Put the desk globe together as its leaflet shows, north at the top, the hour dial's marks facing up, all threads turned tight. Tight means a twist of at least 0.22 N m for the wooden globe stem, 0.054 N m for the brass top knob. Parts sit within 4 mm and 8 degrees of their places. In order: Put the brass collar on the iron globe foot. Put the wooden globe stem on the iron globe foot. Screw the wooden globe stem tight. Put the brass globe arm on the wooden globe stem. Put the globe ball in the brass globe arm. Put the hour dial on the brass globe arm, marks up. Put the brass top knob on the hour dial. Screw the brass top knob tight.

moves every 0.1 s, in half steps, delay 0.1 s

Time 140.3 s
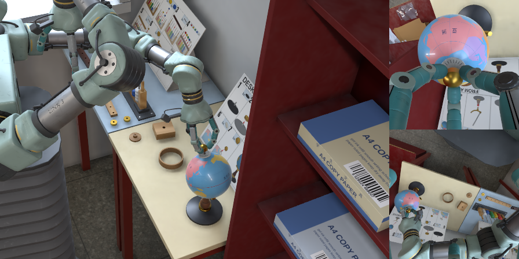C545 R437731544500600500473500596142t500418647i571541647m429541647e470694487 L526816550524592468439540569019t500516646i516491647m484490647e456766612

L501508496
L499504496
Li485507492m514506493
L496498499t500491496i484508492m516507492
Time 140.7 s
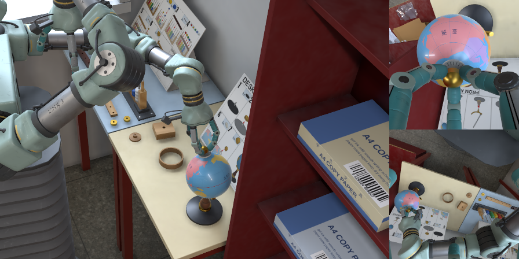C545 R437731544500600500473500596142t500418647i571541647m429541647e470694487 L526817549524592468439540569019t500516646i515491647m483490647e456767611

Li483508491m517507491
Lt500490495
hold
hold
hold
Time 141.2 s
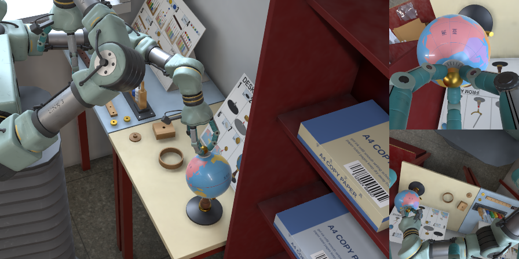C545 R437731544500600500473500596142t500418647i571541647m429541647e470694487 L526817549524592468439540569019t500516646i515491647m484490646e456767611

L497500504498500498500
L499502506499506494500
L499504508506538483500
L499504506518576470500
L499504504530606460500t500490495i482509490m518508491
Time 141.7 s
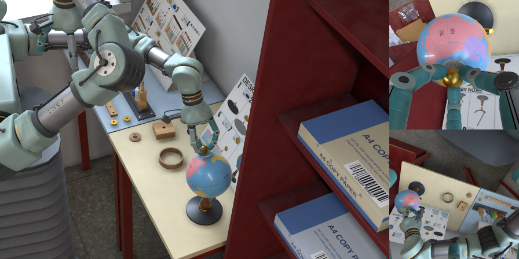C545 R437731544500600500473500596142t500418647i571541647m429541647e470694487 L526817550526591466449542575019t500515646i515491647m484490646e455768613

L500502502535618454500
L500502500535622454500
L500502500535624454500
L500502500535624454500
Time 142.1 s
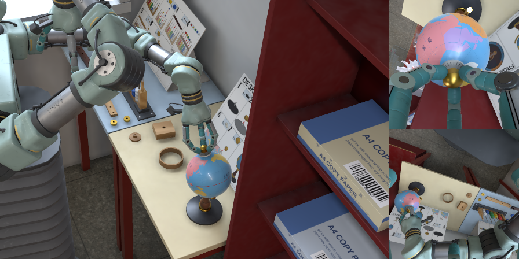C545 R437731544500600500473500596142t500418647i571541647m429541647e470694487 L526817551526590466516531594019t500515646i515491646m483491646e455765614

L500502500535620454500
L498502500528598461500
L498502500520572471500
L498502500515552480500m519507490
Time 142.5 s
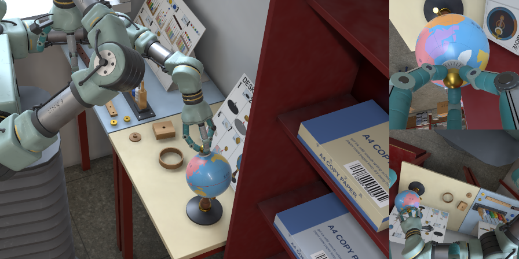C545 R437731544500600500473500596142t500418647i571541647m429541647e470694487 L527817551526590465574505567019t500516646i515491646m483491646e456762614

L498502500514544484500
L498502498514542484500
L496502497512542484500
L496502497512540484500
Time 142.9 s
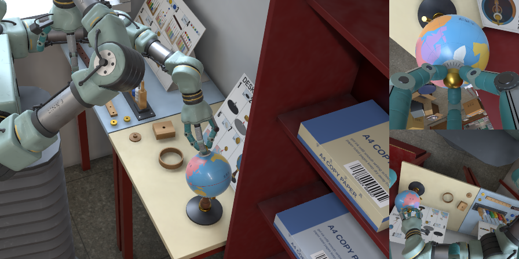C545 R437731544500600500473500596142t500418647i571541647m429541647e470694487 L527817551526590466588492546019t500516646i515491646m483491646e456761614

L496502497512540486500
L498502498512540486500
L498502498512542486500m520506491
L498502498512542484500
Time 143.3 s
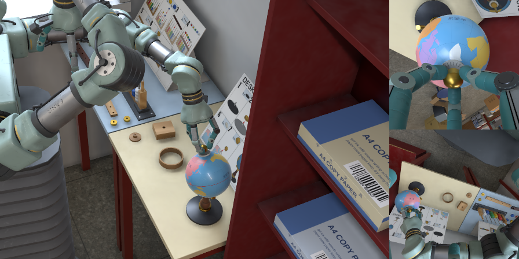C545 R437731544500600500473500596142t500418647i571541647m429541647e470694487 L527817551526590465595482524019t500516646i515491646m483491646e456760614

L498502498513546482500
L496502497520566474500
L496502497527588467500
L496502497527586467500
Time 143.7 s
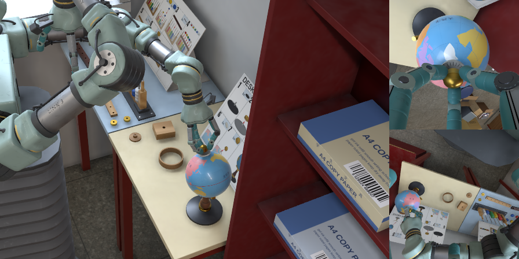C545 R437731544500600500473500596142t500418647i571541647m429541647e470694487 L527817551526590465595470493019t500516646i515491646m483491646e456759615

L497502495520570474500
L498504498515552480500
L498504498512544484500
L498504498512542484500
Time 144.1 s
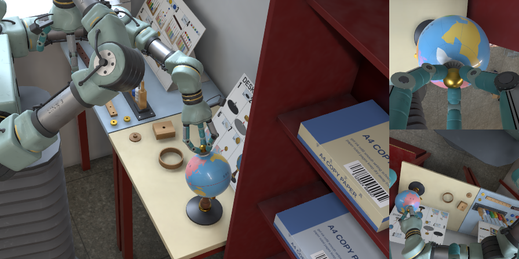C545 R437731544500600500473500596142t500418647i571541647m429541647e470694487 L527817551526590465579459454019t500516646i515491646m483491646e456757614

L496504497514546484500
L496504497520566474500
L496504497525588467500
L498498500495482507500
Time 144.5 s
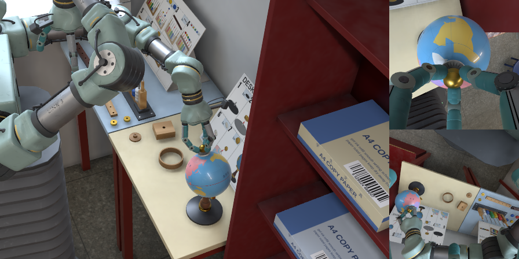C545 R437731544500600500473500596142t500418647i571541647m429541647e470694487 L526817551526590465556457430019t500516646i515491646m484491646e456756614

hold
hold
L498498498
L496498497498492502500
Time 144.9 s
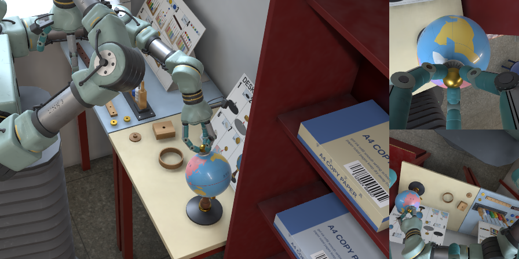C545 R437731544500600500473500596142t500418647i571541647m429541647e470694487 L527817551526590465567458439019t500516646i515491646m484490646e456756614

L496500497505520491500
L496500497517560476500
L496502499528598461500
L496502499535620454500
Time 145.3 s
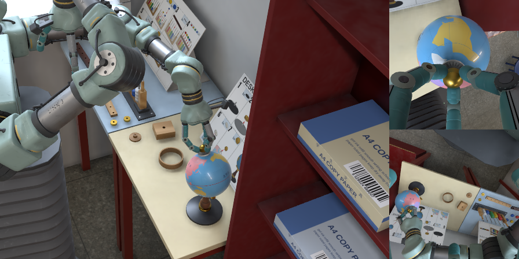C545 R437731544500600500473500596142t500418647i571541647m429541647e470694487 L526817551526590465553457428019t500516646i515491646m484490646e456756614

L496504499537628451500
L498504500537630451500
L496504497537630451500
L496504497537630451500
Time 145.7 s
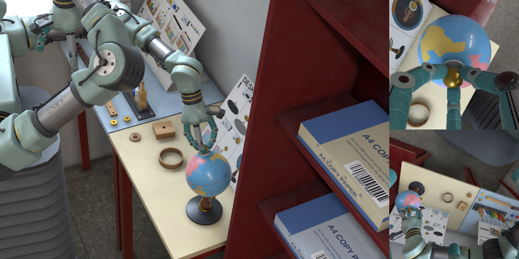C545 R437731544500600500473500596142t500418647i571541647m429541647e470694487 L526817551526590465481469407019t500516646i516491646m484490646e456754615

L496504499539630451500
L498504500539630451500
L498502500539630451500
L498502500537630451500
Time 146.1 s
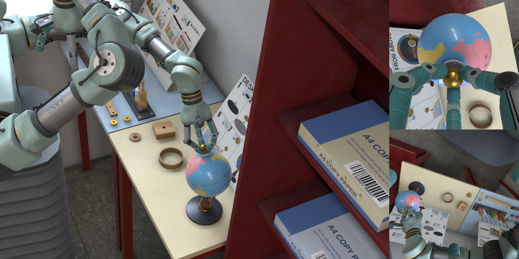C545 R437731544500600500473500596142t500418647i571541647m429541647e470694487 L526817551526590465418502443019t500516646i516491646m484490646e456753614

L498500498530608460500t500495498i490504496m510504496
L498500498520570474500t500501500i500501500m500501500
L498500498510532487500t500502500i501500500m499499500
Lt500503500i502499500m498499500
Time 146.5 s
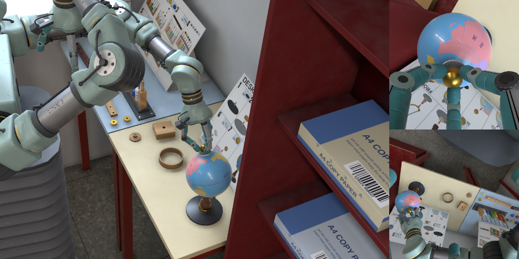C545 R437731544500600500473500596142t500418647i571541647m429541647e470694487 L526817551526590465404526496021t500517646i517491647m483490647e456752614

Lt500503500i503498500m497498500
Lt500506500i505497499m495497499
Lt500506501i504497500m496498500
hold
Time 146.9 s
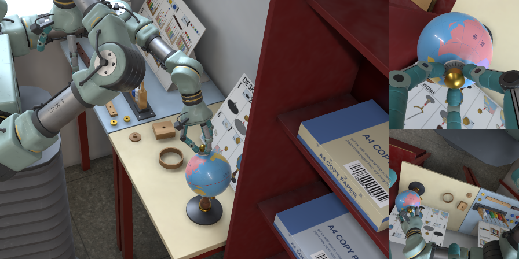C545 R437731544500600500473500596142t500418647i571541647m429541647e470694487 L526818551526590465404527499030t500522646i521489646m479488646e456752614

Lt500503500
hold
L496498499495478509500t500501500
L496496499483438524500
L496496499470400538500
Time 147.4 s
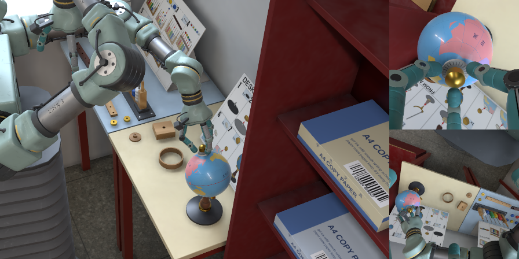C545 R437731544500600500473500596142t500418647i571541647m429541647e470694487 L526818551526590465404527497035t500526646i522487647m478487647e456752614

L494494499465378546500
L494494499463372547500
L496492497463370549500
L496494497463370549500
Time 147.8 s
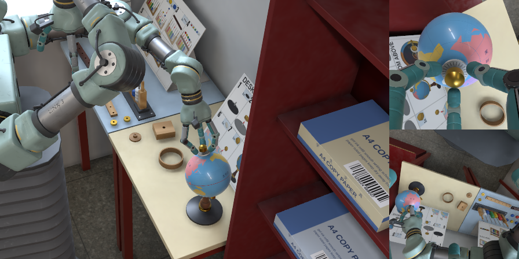C545 R437731544500600500473500596142t500418647i571541647m429541647e470694487 L526818551526590466421499439035t500526646i522487647m478487647e456752614

L498494498463370549500
L496494497463370549500
L496494497463370549500
L498496500463370549500
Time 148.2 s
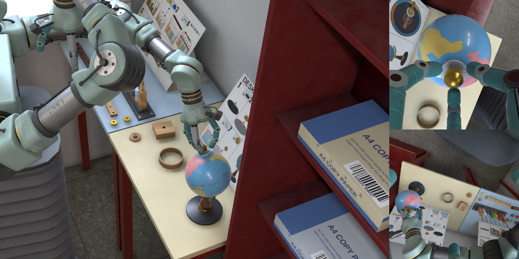C545 R437731544500600500473500596142t500418647i571541647m429541647e470694487 L526817551526590465487468406035t500526646i522487647m478487647e456753615

L498498500463370549500
L498498500463368549500
L498498500463368549500
L498496500463368549500
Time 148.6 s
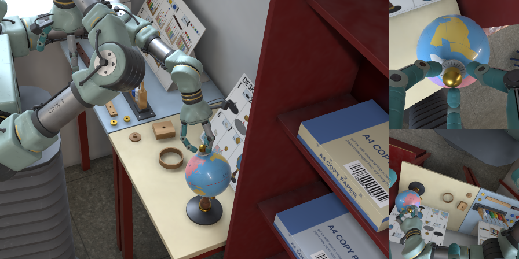C545 R437731544500600500473500596142t500418647i571541647m429541647e470694487 L526817551526590465561457434035t500526646i522487647m478487647e456755615

L498498500463370549500
L498498500463370549500
L498498500463370549500
L498496502463370549500
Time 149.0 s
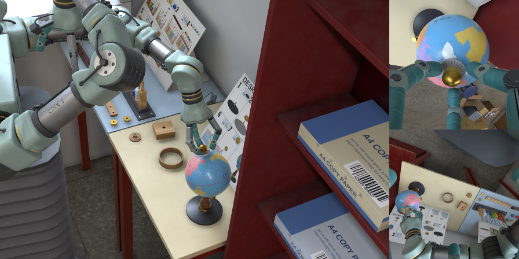C545 R437731544500600500473500596142t500418647i571541647m429541647e470694487 L526817551526590465596474504035t500526646i522487647m478487647e456757615

L496498501463370549500
L496498501463370549500e498526498
L496498499463370549500
L496498499463370549500
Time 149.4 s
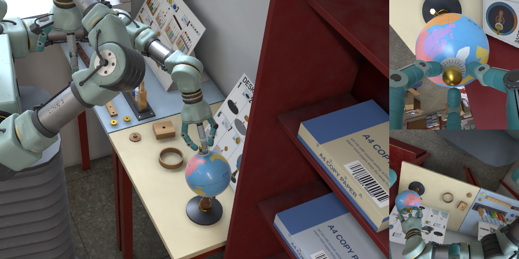C545 R437731544500600500473500596142t500418647i571541647m429541647e470694487 L526817551526590465570507571035t500526646i522487647m478487647e455760615

L496498499463370549500
L496498499463368549500
L496498499463368549500
L496498499470392542500
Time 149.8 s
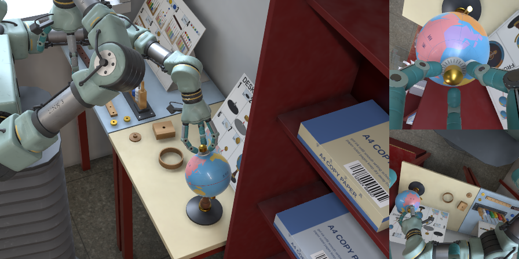C545 R437731544500600500473500596142t500418647i571541647m429541647e470694487 L526817551526590465499536593035t500526646i522487647m478487647e455764615

L496496499480432526500
hold
hold
L498498498500498500500t500495500i495503500m504503500
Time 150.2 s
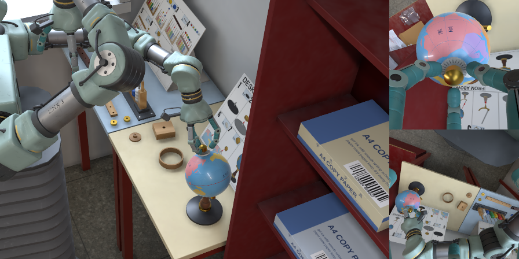C545 R437731544500600500473500596142t500418647i571541647m429541647e470694487 L526817551526590466449543575035t500526646i522487647m478487647e455767615

hold
Lt500495500m504503500
Lt500495500i495503500m505502500
Lt500495500i495503500m505502500
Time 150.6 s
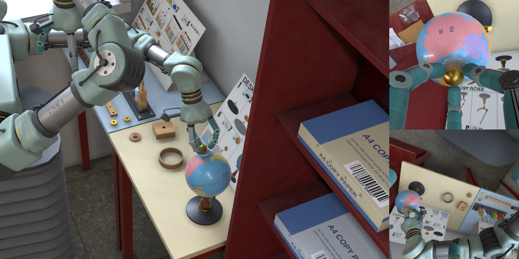C545 R437731544500600500473500596142t500418647i571541647m429541647e470694487 L526817551526590466449543574026t500521646i518490647m481490647e455767615

L496496499t500495500i495503500m505502500
Lt500497499i496503498m504502498
Lt500493496i489506494m510506494
Lt500488494i484510490m516509491
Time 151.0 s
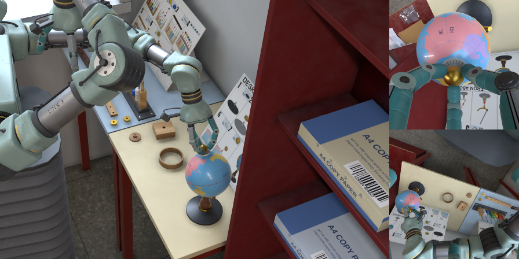C545 R437731544500600500473500596142t500418647i571541647m429541647e470694487 L526817551526590466449543574021t500518647i516491648m484490647e455767615

Lt500487493i483510489m516510490
Lt500489495i486508492m513508493
Lt500491496i489506494m511506494
hold
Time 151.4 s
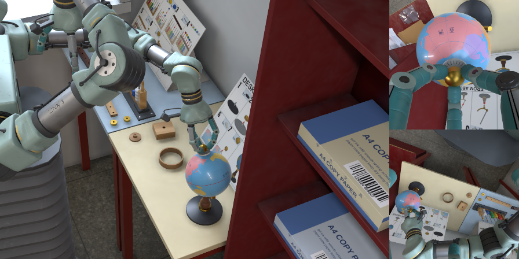C545 R437731544500600500473500596142t500418647i571541647m429541647e470694487 L526817551526590466449543574019t500518646i515491646m484491646e455767615

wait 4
L496494501
hold
hold
hold
L498496500512542486500
L498496500523582469500
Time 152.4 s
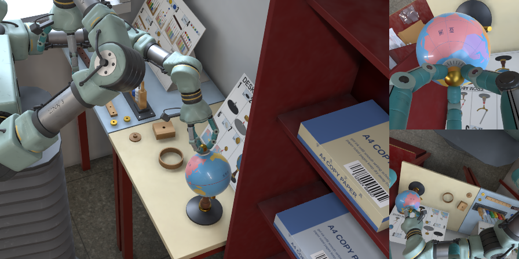C545 R437731544500600500473500596142t500418647i571541647m429541647e470694487 L526817551526590466449543574020t500518646i515491647m484491646e455767615

L498498498532616456500
L498498500535626452500i489508494m512507494
L498498500537628451500t500489495i487509493m513508493
L498498500537630451500t500488494i486509492m515509492
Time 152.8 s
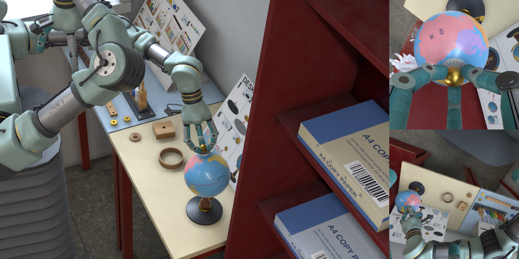C545 R437731544500600500473500596142t500418647i571541647m429541647e470694487 L526817551526590465503535594019t500518646i515491646m484491646e455764615

L496496497537630451500t500487493i485510491m516509491
L498496498537630451500
L496496497537630449500t500487494
L496496497537628449500
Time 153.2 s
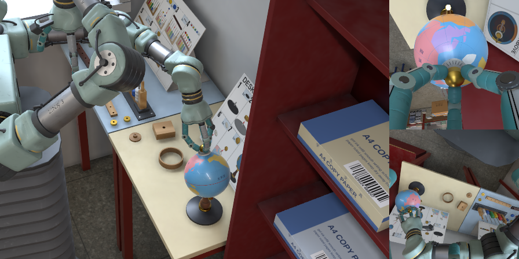C545 R437731544500600500473500596142t500418647i571541647m429541647e470694487 L526817551525590465572506569019t500518646i515491646m484492646e455761615

L496496499537628449500
L496496499537628451500
L496496499537630451500
L496496497537630451500
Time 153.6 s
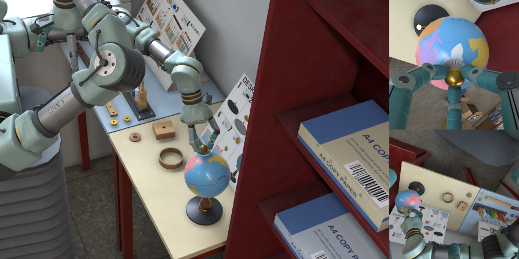C545 R437731544500600500473500596142t500418647i571541647m429541647e470694487 L526817551526590465596473501019t500518646i515492646m485492646e455758615

L496496499537630451500
L496496499537630451500m515508492
L494496499537630451500
L494496499537628449500
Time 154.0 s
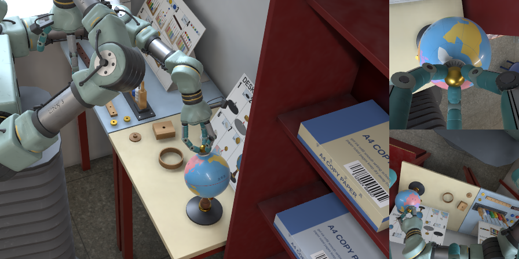C545 R437731544500600500473500596142t500418647i571541647m429541647e470694487 L526817551525590465559457432019t500518646i515492646m485492646e456756615

L496496499537628449500
L496496501537628449500
L496498501537630451500
L496498501537630451500
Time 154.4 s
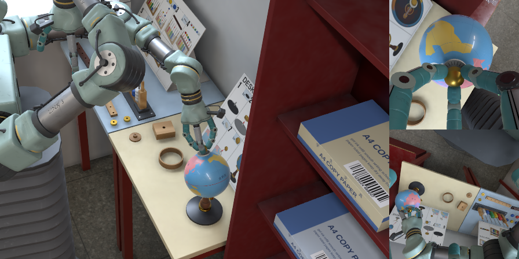C545 R437731544500600500473500596142t500418647i571541647m429541647e470694487 L526817551526590465485468406019t500518646i515491646m485491646e456754615

L496498501537630451500
L498496500537630449500
L498496500537630451500
L498496500537622453500t500490496i488508494m511507495
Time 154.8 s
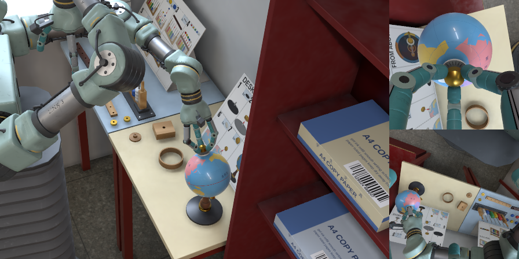C545 R437731544500600500473500596142t500418647i571541647m429541647e470694487 L526818551526590465420500440019t500518646i515491646m485491646e456752615

L498496500527588465500t500497498i496503498m504502498
L496496499t500501500i501500500m499500500
Lt500502500i502499500m499499500
Lt500503500i503499500m498498500
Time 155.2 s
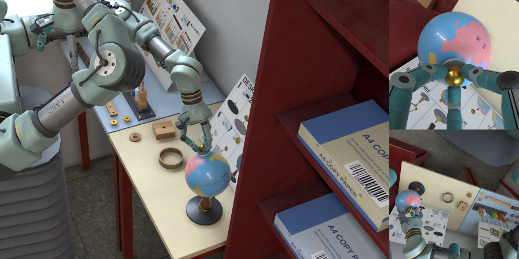C545 R437731544500600500473500596142t500418647i571541647m429541647e470694487 L526817551526590466403525493021t500519646i516491647m483491646e456751614

Lt500504500i503498500m497498500
L496496499500500500500t500505500i505497500m495497500
Lm496498500
hold
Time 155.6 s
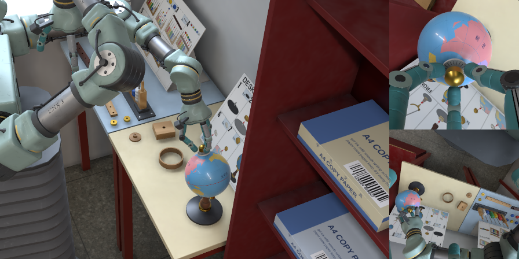C545 R437731544500600500473500596142t500418647i571541647m429541647e470694487 L526817551526590466404526494030t500524646i519489647m480489647e456751615

L498498500t500501500
L498498500498494502500
L498498500488460514500
L496496497477420531500
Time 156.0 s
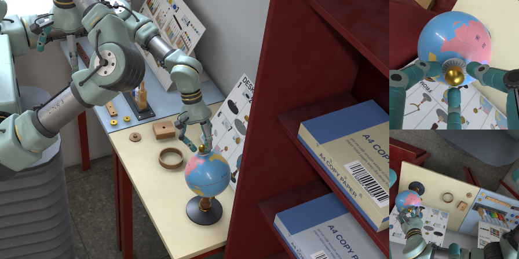C545 R437731544500600500473500596142t500418647i571541647m429541647e470694487 L526817551526590466403525493035t500526646i522487647m478487647e456751615

L496496497468388544500
L496494497465374548500
L496496497463370547500
L496496497463370549500
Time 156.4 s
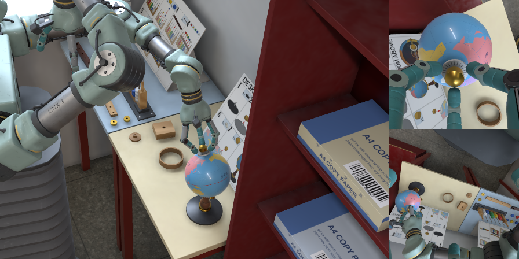C545 R437731544500600500473500596142t500418647i571541647m429541647e470694487 L526817551526590466423498436035t500526646i522487647m478487647e456752614

L496498497463370549500
L498496500463370549500
L498496498463370549500
L498496498463370549500
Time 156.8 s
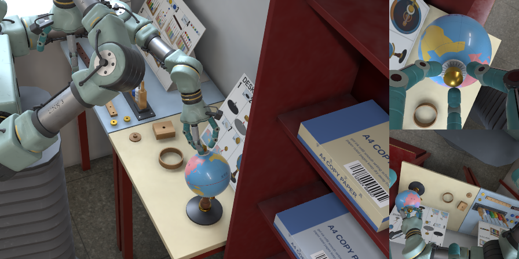C545 R437731544500600500473500596142t500418647i571541647m429541647e470694487 L526817551526590466490467406035t500526646i522487647m478487647e456753615

L498498500463370549500
L498496500463370549500
L498496500463370549500
L498496500463370549500
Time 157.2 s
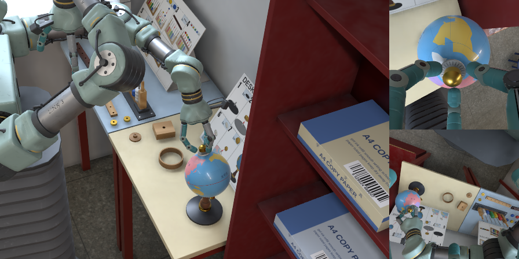C545 R437731544500600500473500596142t500418647i571541647m429541647e470694487 L526817551526590465564457436035t500526646i522487647m478487647e456755615

L498498500465370550500
L498498500465370550500
L498498500463370549500
L498498500463370549500e498526498
